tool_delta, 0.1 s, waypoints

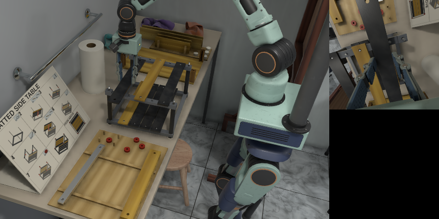R -95 814 1197, 0 100 -1, -96 0 26, 43. Camera 1049, 4 63 78, 100 -7 0

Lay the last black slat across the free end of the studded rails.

R416525498500500504494
